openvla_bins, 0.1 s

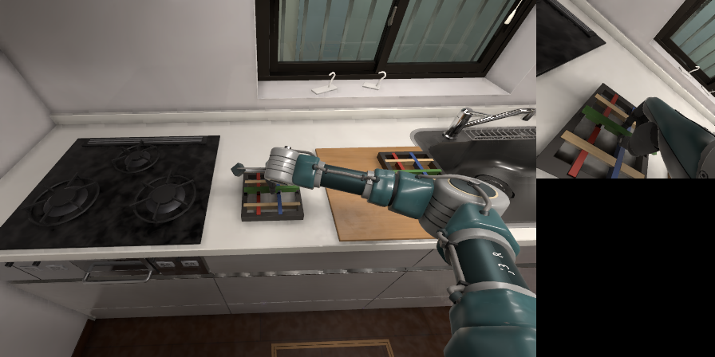R 13 30 710, -1 68 74, -3 -74 68, 0, tips 15 37 124, 16 60 126, 7 45 65, -10 41 58, -22 41 52. Base. Head -2 47. Camera 596, 0 -68 -74

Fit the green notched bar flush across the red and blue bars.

128 130 129 131 127 129 0 128 128 128 128 128 128 128 128 128 128 128 128 128 128 128 128 128 128 128 128
